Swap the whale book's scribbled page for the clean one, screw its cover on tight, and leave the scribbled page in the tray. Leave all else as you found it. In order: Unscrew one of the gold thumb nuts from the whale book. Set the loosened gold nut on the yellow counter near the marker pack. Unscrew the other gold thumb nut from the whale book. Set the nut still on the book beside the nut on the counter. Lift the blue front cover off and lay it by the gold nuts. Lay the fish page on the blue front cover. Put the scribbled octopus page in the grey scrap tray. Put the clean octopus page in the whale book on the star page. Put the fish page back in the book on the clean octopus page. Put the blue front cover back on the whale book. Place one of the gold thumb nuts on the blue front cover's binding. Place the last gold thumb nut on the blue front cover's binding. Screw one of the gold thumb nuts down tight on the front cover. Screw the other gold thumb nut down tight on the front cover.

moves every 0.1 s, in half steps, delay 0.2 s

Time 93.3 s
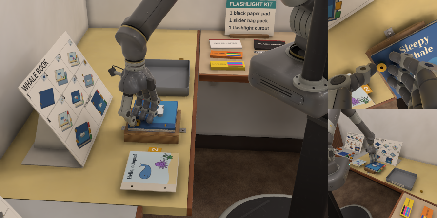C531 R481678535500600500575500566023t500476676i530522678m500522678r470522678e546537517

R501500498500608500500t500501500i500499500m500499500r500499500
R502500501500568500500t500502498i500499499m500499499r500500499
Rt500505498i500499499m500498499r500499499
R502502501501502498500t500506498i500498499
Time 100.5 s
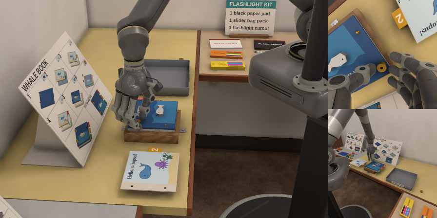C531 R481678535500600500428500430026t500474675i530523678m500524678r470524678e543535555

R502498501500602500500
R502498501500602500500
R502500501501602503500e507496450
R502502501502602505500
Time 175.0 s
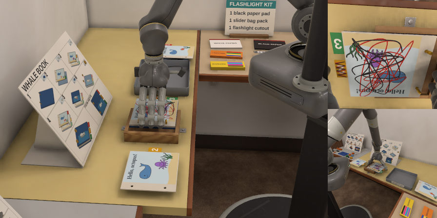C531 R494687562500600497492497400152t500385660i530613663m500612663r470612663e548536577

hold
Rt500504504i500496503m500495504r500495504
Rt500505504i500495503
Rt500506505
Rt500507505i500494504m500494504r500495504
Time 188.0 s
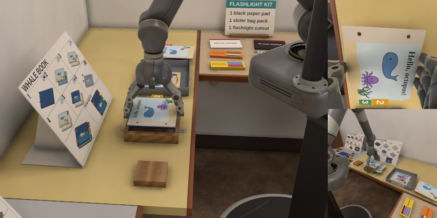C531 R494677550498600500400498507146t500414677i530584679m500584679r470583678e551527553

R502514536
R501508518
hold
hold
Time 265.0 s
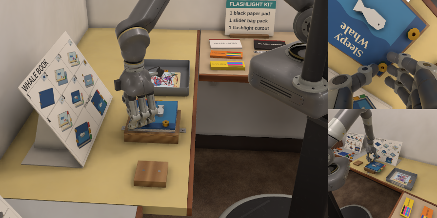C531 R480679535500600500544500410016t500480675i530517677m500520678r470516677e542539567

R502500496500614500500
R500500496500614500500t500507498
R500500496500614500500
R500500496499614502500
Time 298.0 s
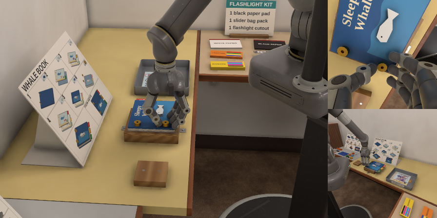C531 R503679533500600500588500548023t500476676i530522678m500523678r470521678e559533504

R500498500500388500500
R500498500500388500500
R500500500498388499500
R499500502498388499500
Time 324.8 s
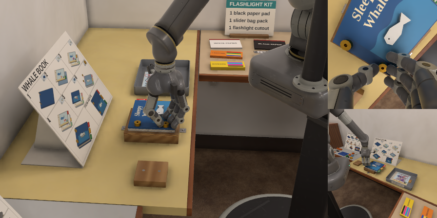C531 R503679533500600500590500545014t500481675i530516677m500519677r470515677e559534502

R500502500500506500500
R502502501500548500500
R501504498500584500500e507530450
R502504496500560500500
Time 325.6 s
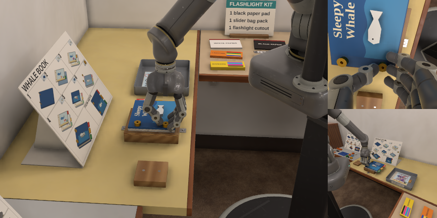C531 R503679533499600500600501501014t500481675i530516677m500519677r470515677e560538495

Rt500501500m500499500
Rt500499500i500501500m500501500r500501500
Rt500498500i500503500m500502500r500503500
Rt500496500i500504500m500503500r500504500
Rt500495500i500505500m500504500r500505500
Rt500494500i500505500m500505500r500506500
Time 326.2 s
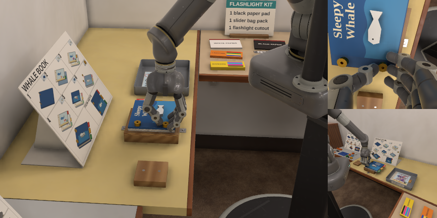C531 R503679533499600500600501501016t500480675i530517677m500520678r470516677e560538495

Ri500504501m500502501r500505501
Rt500497501i500503501r500504501
hold
hold
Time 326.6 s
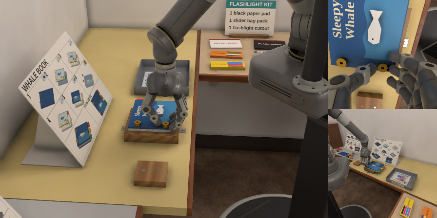C531 R503679533499600500600501501026t500475675i530522677m500525678r470522677e560538495

R500498500500462500500t500501500i500499500m500498500r500499500e493476541
R500496500500422500500t500505499i500497500m500497499r500497500
R498496504500410500500t500508498i500496499m500496499r500496499
R500498500500410500500t500501500i500499500m500499500r500499500
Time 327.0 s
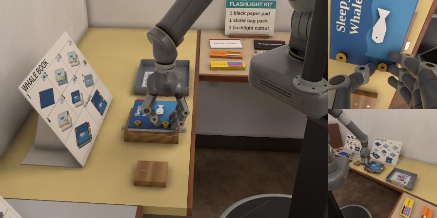C531 R503679533499600500598500522026t500474676i530523678m500523678r470524678e559536498

R500500500500410500500i500501500m500501500r500501500
R501502503501412498500t500502501i500497500m500497500r500497500
R500502500500412500500t500501500i500499500m500499500r500499500
R498502499500418500500t500505499i500498500m500497500r500498500
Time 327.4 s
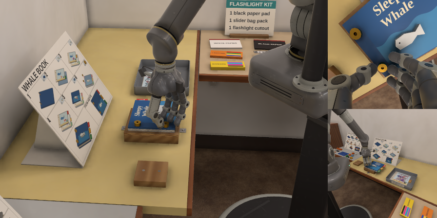C531 R503679533500600500553500585021t500477676i530521678m500522678r470521678e557530512

R500500500500450500500t500501500i500501500m500501500r500501500
R500500500498484499500t500503499i500499500m500498500r500499500
Rt500504499m500498499
Ri500498500r500498500
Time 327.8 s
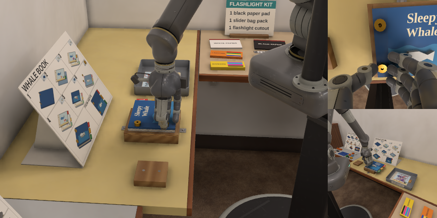C531 R503679533500600500515500599018t500479675i530520678m500520678r470520678e556528517

R502500501500508500500
R502500501500548500500m500498500
R502502501500584500500i500499500m500497500r500499500
R500502500500562500500t500503499
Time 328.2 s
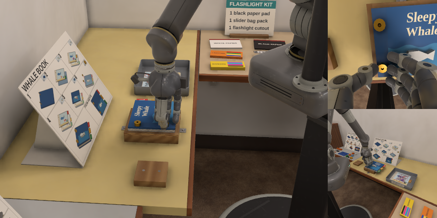C531 R503679533500600500523500597016t500480675i530518678m500520678r470519678e556528517

R500500500500522500500m500497499
Rt500503499i500499500m500496499r500499500
hold
R500502500502508501500
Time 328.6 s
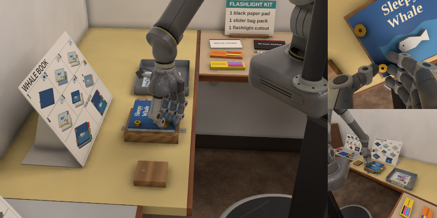C531 R503679533500600499557500582016t500481675i530518678m500520678r470518678e557530512

R502502501500548500500
R502502501500584500500
R500502500500562500500
R500500500500522500500
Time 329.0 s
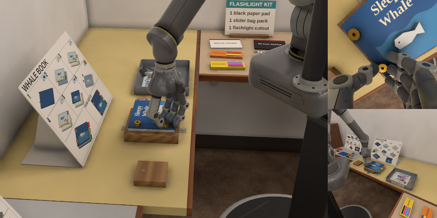C531 R503679533500600500575500566015t500481675i530517678m500519678r470517678e557531510

hold
hold
Rm500497499
Rt500501500m500499500
Rt500499500i500501500m500501500r500501500
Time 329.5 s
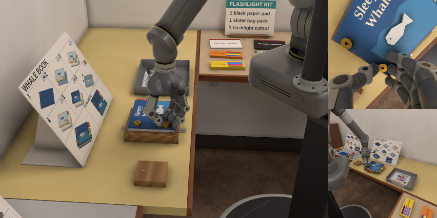C531 R503679533500600500586500551016t500481675i530517678m500520679r470517678e558532506

Rt500498500i500503500m500502500r500503500
Rt500496500i500504500m500504500r500504500
Rt500495500i500505500m500504500r500505500
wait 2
Rt500499500m500502500
hold
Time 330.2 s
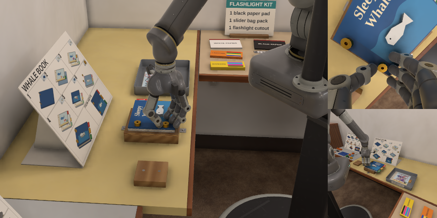C531 R503679533500600500586500551025t500476675i530522678m500524678r470522678e558532506

hold
R499456506496500505500t500491500i500509500m500508500r500509500
R501412513488500508500t500482501i500518501m500516500r500518501
R506410527475500517500t500479501i500521501m500519500r500521501e557430584
R505432539466500527500t500484500r500515500e546440599
R500446544463500529500e534456596
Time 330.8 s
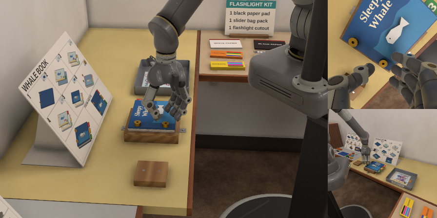C531 R503667535495600493586508550047t500465676i530534678m500535679r470534678e567521517

R501450542464500528500e524472589
R502452540464500528500t500498500e515482581
R500454539461500529500
R499454541460498531500
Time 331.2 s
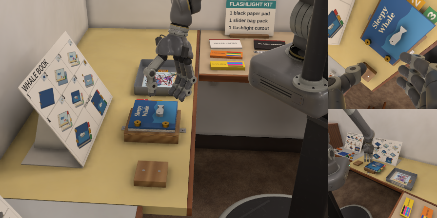C531 R503655543474590466581540543069t500453676i530545679m500545678r470545678e573514536

R499454541462498531500
R500466529472500523500
R501486512
hold
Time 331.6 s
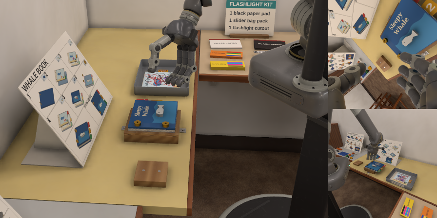C531 R502644552455570444569567528069t500453676i530545679m500546678r470545678e570515549

hold
hold
hold
hold
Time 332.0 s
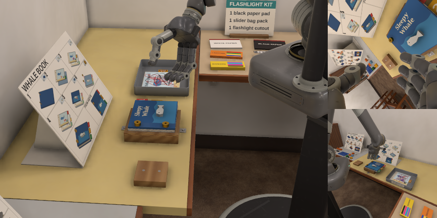C531 R503643552454567442567569527069t500453676i530545679m500546678r470545678e570515549

hold
hold
hold
hold
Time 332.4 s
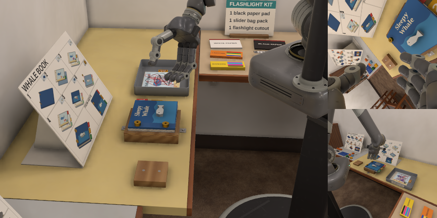C531 R503643552454567442567569527069t500453676i530545679m500546678r470545678e569515549

hold
hold
hold
hold
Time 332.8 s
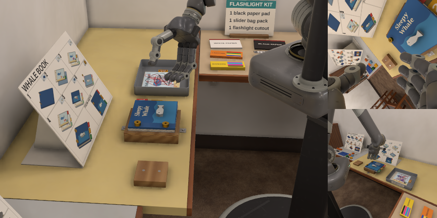C531 R503643552454567442567569527069t500453676i530545679m500546678r470545678e569515549

done
